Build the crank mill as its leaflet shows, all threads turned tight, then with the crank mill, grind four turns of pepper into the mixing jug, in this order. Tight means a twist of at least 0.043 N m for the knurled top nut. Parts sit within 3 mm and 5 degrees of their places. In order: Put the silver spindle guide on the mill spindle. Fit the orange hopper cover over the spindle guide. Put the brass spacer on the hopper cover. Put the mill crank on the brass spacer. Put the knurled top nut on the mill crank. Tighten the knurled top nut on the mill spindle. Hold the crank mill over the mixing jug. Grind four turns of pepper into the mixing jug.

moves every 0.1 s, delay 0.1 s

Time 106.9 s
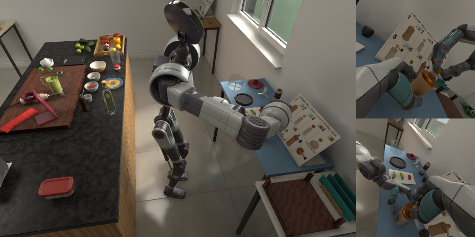C544 R655756505499600499549501587009t521540653i534569654m508569653e577668398 L654784506526526407404500474044t522476653i534412655m509411655e523786616

R500501500500526499500e495505494
R500501500500525499500e493523492
R500501500500526499500e495529494
R501501499499530499500
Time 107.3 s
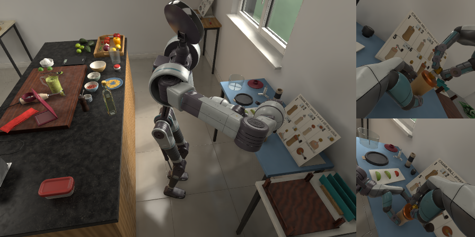C544 R654756505499600500577501564009t521540653i534569654m508570653e575668396 L654784506526526407404500474044t522476653i534412655m509411655e522786616

R501501500499535499500
R501500501499538499500
R501500500499544499500e518514520
R501500500498550499500
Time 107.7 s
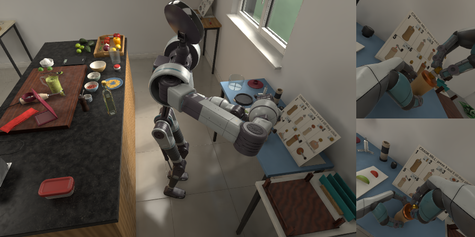C544 R655756505499600501598501517009t521540653i534569654m508570653e577677397 L654784506526526407404500474044t522476653i534412655m509411655e522786616

R501500500498554499500e531512540
R501500500498556499500
R500500500497557500500t503516495i498492497m500494498e532515550
R499501501497557501500e534499553
